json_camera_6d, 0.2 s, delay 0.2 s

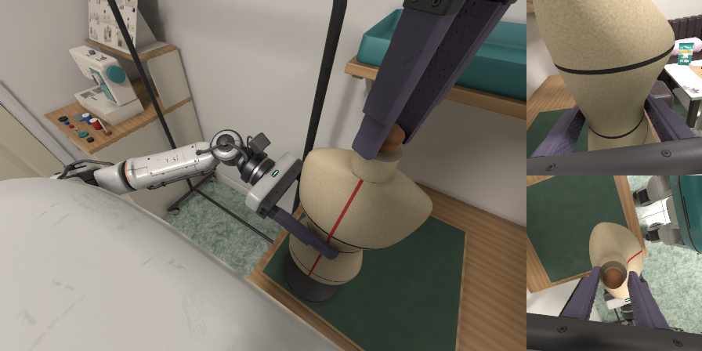R 127 -41 215, -1 66 75, -89 35 -31, 43. L 136 98 369, 79 59 -18, -58 61 -54, 82. Base. Camera 587, 0 -66 -75
{"right": {"position": [0.127, -0.041, 0.215], "rotation": [0.464, 0.671, -0.579, -0.886, 0.347, -0.308], "gripper": 0.043}, "left": {"position": [0.136, 0.098, 0.369], "rotation": [0.208, -0.525, -0.825, -0.579, 0.614, -0.536], "gripper": 0.082}, "base": [0.000, 0.000, 0.000]}

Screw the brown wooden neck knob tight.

{"right": {"position": [0.128, -0.041, 0.215], "rotation": [0.621, 0.595, -0.511, -0.784, 0.466, -0.410], "gripper": 0.018}, "left": {"position": [0.136, 0.098, 0.369], "rotation": [0.208, -0.525, -0.825, -0.579, 0.614, -0.536], "gripper": 0.071}, "base": [0.000, 0.000, 0.000]}
